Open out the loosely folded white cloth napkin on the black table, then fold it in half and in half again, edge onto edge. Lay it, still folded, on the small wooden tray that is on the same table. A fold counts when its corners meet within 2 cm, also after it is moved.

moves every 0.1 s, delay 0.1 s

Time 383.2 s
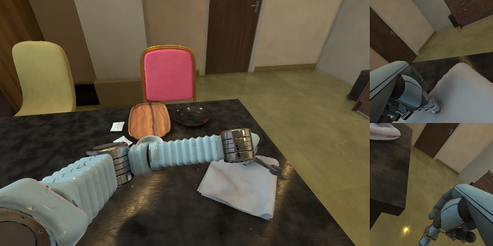C536 R615623273497600495527505596023t517556628i516622628m506569581r491563571l479561562e613518191 L549617360500600500453500412000t518420626i518405626m507431580r490435557l478438551e456585325 E536536

R500515500499500501500e503512504 Le501507505
R500512500e502509504 L500501500
R499508499499500500500e501505503
Re501503500
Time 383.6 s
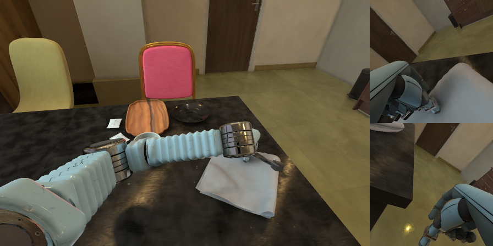C536 R614624271496600494527507596023t517556628i516622628m506569581r491563571l479561562e612518191 L548613359500600500453500412000t518420626i518405626m507431580r490435557l478438551e455583325 E536536

hold
hold
hold
hold
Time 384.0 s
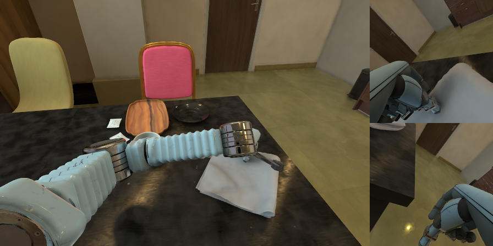C536 R614625271496600493527508596023t517556628i516622628m506569581r491563571l479561562e613518191 L548614359500600500453500412000t518420626i518405626m507431580r490435557l478438551e456583325 E536536

L498491497499500500500
R500500500 L497482495498500501500
L496473493497500502500
L496466493496500502500
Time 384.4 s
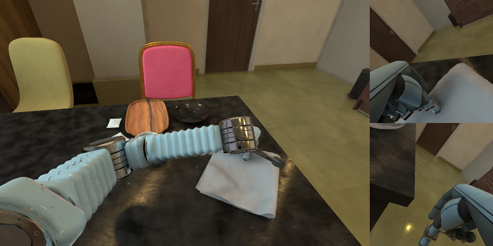C536 R614625271496600493527508596023t517556628i516622628m506569581r491563571l479561562e613518191 L548608357499600498453498412000t518420626i518405626m507432580r490435557l478438551e456580327 E536536

L495461493495500502500
L493458495495499503500
L491456498495499503500
L490455500495499503500e506466513
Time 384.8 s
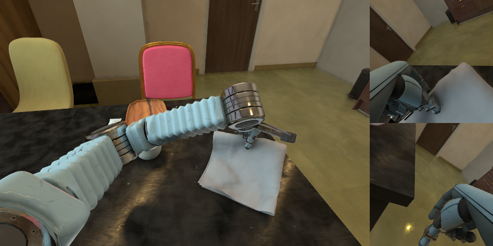C536 R614625271496600493527508596023t517556628i516622628m506569581r491563571l479561562e613518191 L545593355496600492454491412000t518420626i518405626m507432580r490435557l478438551e459574330 E536536

L489454503495498503500e500451515
L488454505494497503500e495444513
L486454506494497503500e492443508
L484456507494496503500e489446503
